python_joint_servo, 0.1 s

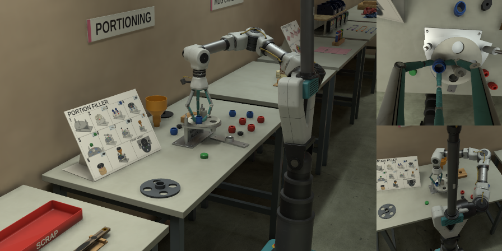R joints 114 28 -105 97 -73 83 0, 499 -23 128, 0 0 -100, -42 -91 0, 32, tips 0 -23 198, 19 12 198, -19 10 199. Torso joints 298. Base. Camera -580 1940 900, 47 -81 -34, -87 -50 0
arm.servo_j([1.992, 0.491, -1.837, 1.689, -1.282, 1.444, 0.003])
arm.gripper.move(0.032)
arm.move_thumb(0.000, -0.023, 0.198)
arm.move_index(0.019, 0.012, 0.198)
arm.move_middle(-0.019, 0.010, 0.199)
torso.move(0.298)
base.move(0.000, 0.000, 0.000)

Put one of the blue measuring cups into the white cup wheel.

arm.servo_j([1.983, 0.493, -1.841, 1.693, -1.290, 1.436, 0.005])
arm.gripper.move(0.017)
arm.move_thumb(0.000, -0.009, 0.194)
arm.move_index(0.000, 0.001, 0.191)
arm.move_middle(0.000, -0.002, 0.191)
